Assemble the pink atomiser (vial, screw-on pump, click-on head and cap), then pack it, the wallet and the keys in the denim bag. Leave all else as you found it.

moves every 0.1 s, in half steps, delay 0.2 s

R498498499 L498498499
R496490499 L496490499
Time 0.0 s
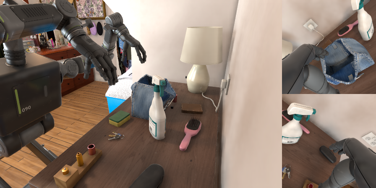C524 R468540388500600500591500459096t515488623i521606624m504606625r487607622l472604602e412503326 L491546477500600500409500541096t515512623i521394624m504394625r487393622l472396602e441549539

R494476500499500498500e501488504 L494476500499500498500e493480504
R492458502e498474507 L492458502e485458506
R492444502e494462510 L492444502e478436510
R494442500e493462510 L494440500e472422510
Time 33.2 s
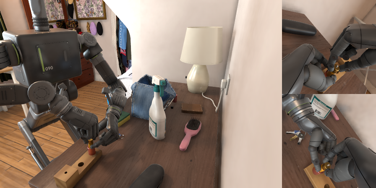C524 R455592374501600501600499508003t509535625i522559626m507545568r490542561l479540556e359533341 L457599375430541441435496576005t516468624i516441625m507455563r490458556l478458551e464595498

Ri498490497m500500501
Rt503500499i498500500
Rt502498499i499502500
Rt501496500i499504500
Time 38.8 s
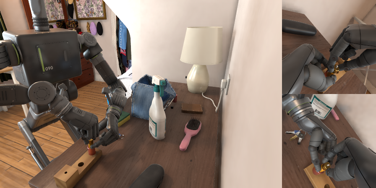C524 R456592374501600501600499508000t506536625i524558626m507545569r490542562l479540556e359533341 L457599375430541441435496575005t516468624i516441625m507455563r490458556l478458551e464595498

Rt510509497i495492497
Rt510511497i496491497
Rt508512496
hold
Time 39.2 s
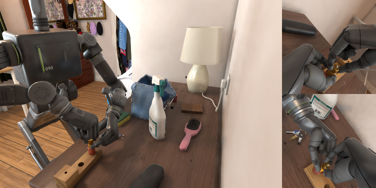C524 R456593374501600501600499508005t513533625i517561626m507545569r490542562l479540556e359533341 L457599375430541441435496576005t516468624i516441625m507455563r490458556l478458551e464595498

Rt502499499i499501499
Rt501496500i499504500
Rt500496500
R499498502t495498500i504502500
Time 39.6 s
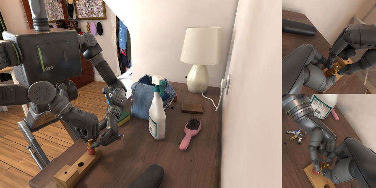C524 R456593374501600501600499508007t516532624i516562626m507545569r490542562l479540556e359533341 L457599375430541441435496576005t515468624i516441625m507455563r490458556l478458551e464595498

Rt489501500i509499500
Rt486505500i512495500
Rt490507500i509494500
Rt498508499i503493499
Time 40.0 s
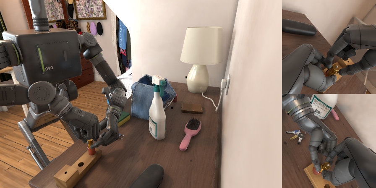C524 R455593374501600501600499508010t509530625i522564626m507545569r490542562l479540556e359533341 L457599375430541441435496575005t516468624i516441625m507455563r490458556l478458551e464595498

Rt505510499i497491498
Rt509511498i495489497
Rt509507499i495493498
Rt509506499
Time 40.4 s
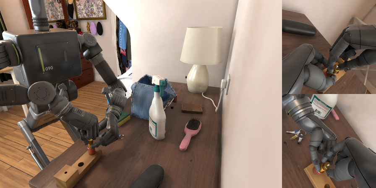C524 R455593374501600501600499508000t504538624i526557625m507545569r490542562l479540556e359533341 L457599375430541441435496575005t516468624i516441625m507455563r490458556l478458551e464595498

Rt509506499i496493497
Rt509507498i496493497
Rt510508497i496492496
Rt510509497i495492497 Lt503488497i502513495r500499500
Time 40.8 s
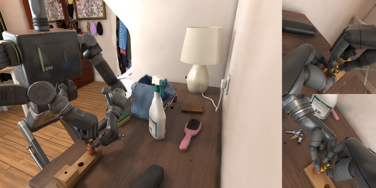C524 R455593374501600501600499508001t507536625i524558626m507545569r490542562l479540556e359533341 L457599375430541441435496576005t516468624i516441625m507455563r490458556l478458551e464595498

Rt510510497i496491497
Ri497490497
Rt507512496
Rt502500499i498500499
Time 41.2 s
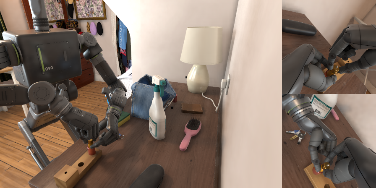C524 R455593374501600501600499508005t514533625i517561626m507545569r490542562l479540556e359533341 L457599375430541441435496575005t516469624i516442625m507455563r490457556l478458551e464595498

Rt501497499i499503499
Rt500496500i499504500
Rt497497500i502503500
Rt491500500i507501500
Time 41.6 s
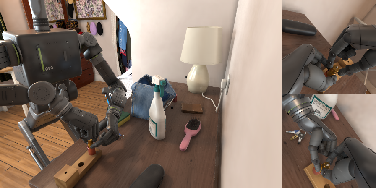C524 R455593374501600501600499508009t516530624i515564625m507545569r490542562l479540556e359533341 L457599375430541441435496575006t516469624i516442625m507455563r490457556l478458551e464595498

Rt487504500i512497500
Rt488506500i512495500
Rt494508500i506493500
Rt502509499i499491498
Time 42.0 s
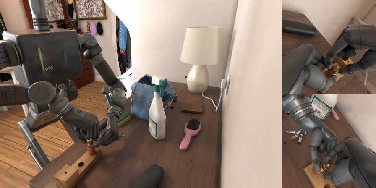C524 R455593374501600501600499508009t506531625i525564626m507545569r490542562l479540556e359533341 L457599374430541441435496575006t517469624i516442625m507455563r490457556l478458551e464595498

Rt508511498i495489497
Rt510507499i495492498
R501498504
Rt509506499i496493498
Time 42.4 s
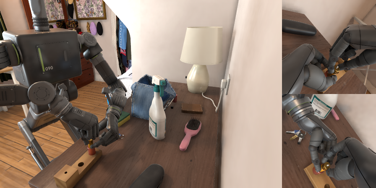C524 R455593374501600501600499508000t505538624i526557625m507545569r490542562l479540556e359533341 L457599375430541441435496575006t516469624i516442625m507455563r490457556l478458551e464595498

Rt509507498i496493497
R499500502t510508498i495493497
Rt510509497i495493497
Rt510510497i495492497
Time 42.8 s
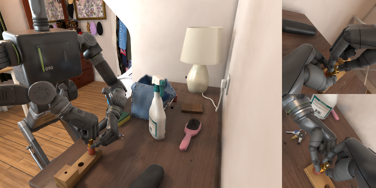C524 R456593374501600501600499508001t507535625i524558626m507545569r490542562l479540556e359533341 L457599375430541441435496576006t516469624i516442625m507455563r490457556l478458551e464595498

Rt509511496i496491496
Rt508512496i498490497
Rt504501499i498501500 Lt501486496i502511496
Rt502498499i499503500
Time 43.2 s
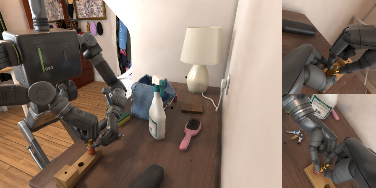C524 R455593374501600501600499508005t514533625i516561626m507545569r490542562l479540556e359534341 L457599375430541441435496576006t516469624i516442625m507455563r490457556l478458551e464595498

Rt502496500i500504500
Rt500497500
Rt494499500i505502500
Rt488502500i510498500
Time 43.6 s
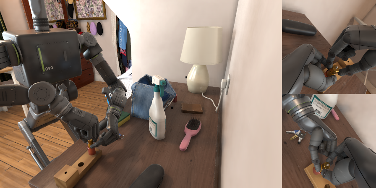C524 R455593374501600501600499508010t517530624i515564626m507545569r490542562l479540556e359534341 L457598375430541441435496576005t516469624i516442625m507455563r490457556l478458551e464595498

Rt486506500i512495500
Rt491507500i508494500
Rt499509499i502492498
Rt506510499i496490498
